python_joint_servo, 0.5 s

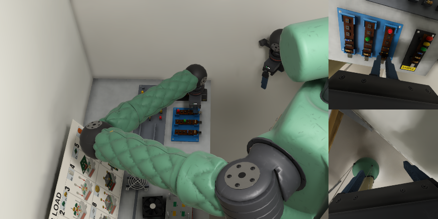R joints -19 28 16 131 35 -113 7, 424 -465 978, 1 1 -100, 1 -100 -1, 110. L joints 67 10 -104 95 65 -75 -51, 597 -184 900, 0 0 -100, 62 -78 0, 15. Torso joints 923. Base. Camera -105 630 2359, 44 -40 -80, -73 -68 -6
right.servo_j([-0.335, 0.491, 0.284, 2.294, 0.609, -1.975, 0.130])
right.gripper.move(0.110)
left.servo_j([1.173, 0.171, -1.815, 1.651, 1.135, -1.305, -0.887])
left.gripper.move(0.015)
torso.move(0.923)
base.move(0.000, 0.000, 0.000)

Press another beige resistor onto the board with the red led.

left.servo_j([1.164, 0.168, -1.820, 1.637, 1.127, -1.297, -0.892])
left.gripper.move(0.009)
